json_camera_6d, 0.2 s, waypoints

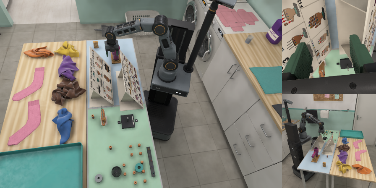R -219 -307 1444, -8 56 82, 98 -12 18, 63. Base. Camera 1347, 7 -56 -83
{"arm": {"position": [-0.219, -0.307, 1.444], "rotation": [-0.203, -0.820, 0.536, 0.976, -0.123, 0.180], "gripper": 0.063}, "base": [0.000, 0.000, 0.000]}

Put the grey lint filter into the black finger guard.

{"arm": {"position": [-0.219, -0.307, 1.444], "rotation": [-0.202, -0.821, 0.534, 0.976, -0.124, 0.180], "gripper": 0.063}, "base": [0.049, 0.001, 0.044]}
